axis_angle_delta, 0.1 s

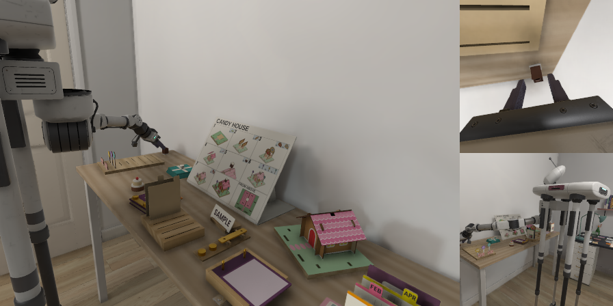R 681 655 874, 66 24 -72, -34 94 0, 45. Base. Camera 239 -830 1301, 50 82 -29, 86 -51 4

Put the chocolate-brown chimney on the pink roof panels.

position: 1.4 0.6 -1.5
